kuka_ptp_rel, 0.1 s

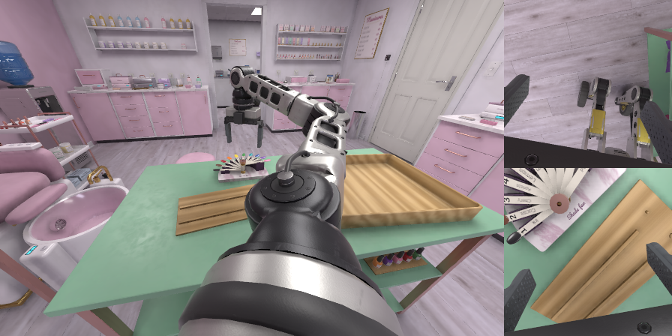R joints 75 105 -58 80 91 -108 72, 235 -644 192, 0 0 -100, -99 11 0, 110. L joints 146 38 -125 78 -50 104 -148, 440 260 354, 0 0 -100, 0 -100 0, 110. Torso joints 273. Base. Head -76 31. Camera 62 -87 429, 21 -83 -52, -97 -25 0

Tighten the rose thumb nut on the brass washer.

END
